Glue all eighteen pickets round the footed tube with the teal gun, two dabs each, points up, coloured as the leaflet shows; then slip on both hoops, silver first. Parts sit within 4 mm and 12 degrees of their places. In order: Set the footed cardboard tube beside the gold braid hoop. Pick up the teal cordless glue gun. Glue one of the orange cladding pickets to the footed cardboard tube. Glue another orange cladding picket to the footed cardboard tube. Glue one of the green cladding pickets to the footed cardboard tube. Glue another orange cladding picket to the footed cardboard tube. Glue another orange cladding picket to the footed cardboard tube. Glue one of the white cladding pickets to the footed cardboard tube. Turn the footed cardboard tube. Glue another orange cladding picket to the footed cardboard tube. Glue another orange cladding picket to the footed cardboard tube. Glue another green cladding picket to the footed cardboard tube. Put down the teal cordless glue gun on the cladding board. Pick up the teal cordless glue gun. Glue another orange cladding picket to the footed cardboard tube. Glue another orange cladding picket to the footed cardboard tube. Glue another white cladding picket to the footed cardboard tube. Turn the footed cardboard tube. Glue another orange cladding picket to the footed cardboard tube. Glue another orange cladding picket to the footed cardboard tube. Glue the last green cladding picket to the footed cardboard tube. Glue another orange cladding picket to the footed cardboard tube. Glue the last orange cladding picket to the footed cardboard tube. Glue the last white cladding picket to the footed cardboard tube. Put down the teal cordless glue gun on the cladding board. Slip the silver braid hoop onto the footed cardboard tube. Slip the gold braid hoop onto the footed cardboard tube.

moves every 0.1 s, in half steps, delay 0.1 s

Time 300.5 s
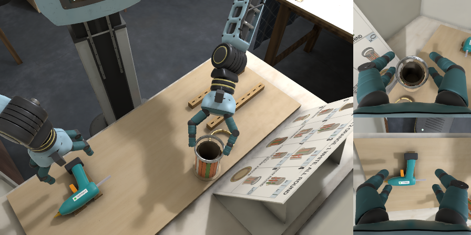C555 R428651330499599514576492564091t519446631i519553631m481553631r481446631e362607359 L515651338476550417404500528067t519542631i519458631m481456631r481544631e548579444

L499566502m500516500r500484499
L499574504
L499578504r500483499
L501578504m500517499
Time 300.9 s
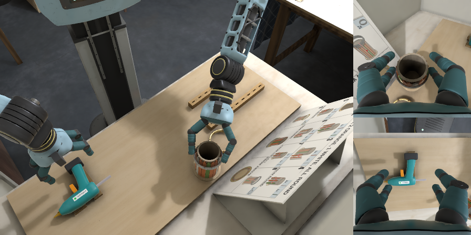C555 R428651330499599514576492564091t519446631i519553631m481553631r481446631e362607359 L515662338476550417404500528067t519542631i519458631m481456631r481544631e548589443

L501570504
L501556504r500482499
L499534504m500518499
L499516502t500507500i500494500m500512500r500488500
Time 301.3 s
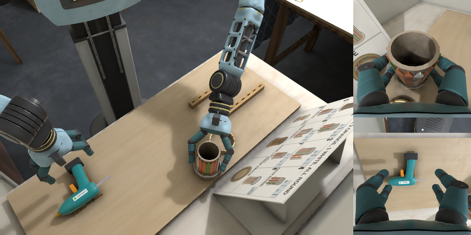C555 R428651330499599514576492564091t519446631i519553631m481553631r481446631e362607359 L515675338476550417404500528067t519542631i519458631m481456631r481544631e547601443

Lt500512500i500488500m500504502r500495502
Lt500511500m500502502r500497502
Lm500501502r500499502
Lm500500501r500500501
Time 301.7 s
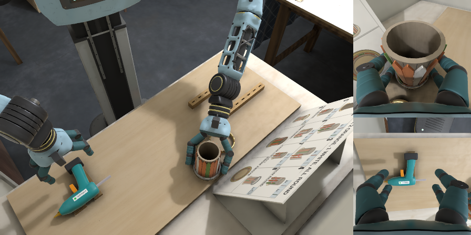C555 R428651330499599514576492564091t519446631i519553631m481553631r481446631e362607359 L515677338476550417404500528089t519553631i519448631m481455632r481545632e546604444

Lm500498500r500502501
Lm500497500r500503500
Lm500495499r500505499
Lm500493498r500506498
